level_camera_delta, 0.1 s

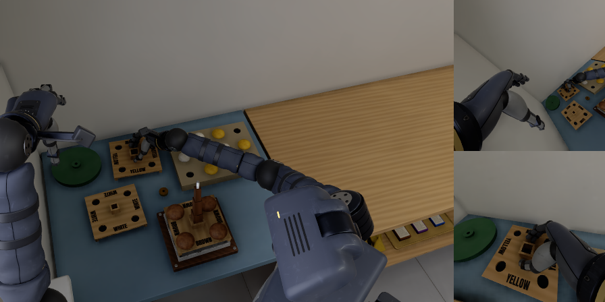R -237 1162 952, -57 81 -16, -27 0 96, 51, tips 15 14 124, 24 80 126, 6 79 125, -10 40 67, -21 39 60. L -272 605 541, -4 94 33, 10 34 -94, 96, tips 15 12 123, 21 -106 124, 4 -106 125, -13 -107 122, -28 -104 102. Base. Camera 1199, 5 77 64, 100 -7 0

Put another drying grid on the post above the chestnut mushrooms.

R500501500500500500498t500502500i500497500m500498500r500501499l500501500 L500500500
